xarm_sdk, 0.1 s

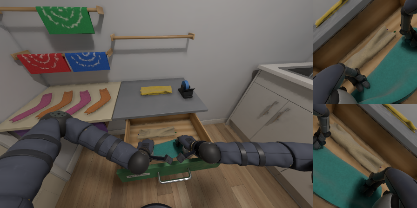R 425 -135 694, 6 6 -100, 95 30 7, 44, tips 15 16 125, 24 75 126, 6 75 125, -10 41 63, -21 40 56. L 403 30 697, 7 -5 -100, -100 4 -7, 46, tips 15 -16 124, 23 -77 125, 6 -78 125, -10 -41 63, -21 -39 58. Base. Head 0 39. Camera 136 0 1256, 78 0 -63, 0 -100 0
right.set_servo_cartesian([425.4, -135.0, 694.4, 175.9, -2.5, 107.6])
right.set_gripper_position(388)
right.move_thumb(15.0, 16.4, 124.6)
right.move_index(23.7, 75.0, 125.7)
right.move_middle(6.4, 75.4, 125.3)
right.move_ring(-10.3, 40.9, 62.6)
right.move_little(-21.4, 39.7, 56.5)
left.set_servo_cartesian([402.9, 30.0, 696.6, -176.0, -2.6, -92.5])
left.set_gripper_position(405)
left.move_thumb(14.9, -16.4, 124.5)
left.move_index(23.4, -76.8, 125.5)
left.move_middle(6.0, -77.5, 125.1)
left.move_ring(-10.1, -40.8, 62.9)
left.move_little(-21.3, -39.2, 57.6)
base.move(0.0, 0.0, 0.0)
head.move(0.0, 39.0)

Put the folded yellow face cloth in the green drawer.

right.set_servo_cartesian([421.5, -135.2, 694.4, 177.8, -2.5, 108.0])
right.set_gripper_position(448)
right.move_thumb(14.9, 14.3, 124.9)
right.move_index(23.7, 80.2, 125.8)
right.move_middle(6.5, 80.1, 125.3)
right.move_ring(-10.3, 40.9, 64.5)
right.move_little(-21.4, 39.7, 58.5)
left.set_servo_cartesian([398.5, 29.2, 696.5, -177.8, -2.9, -92.4])
left.set_gripper_position(450)
left.move_thumb(14.9, -13.9, 124.4)
left.move_index(23.4, -79.8, 125.4)
left.move_middle(6.0, -80.2, 125.0)
left.move_ring(-9.9, -40.7, 64.7)
left.move_little(-21.3, -39.2, 59.1)
base.move(-0.1, 0.0, 0.0)
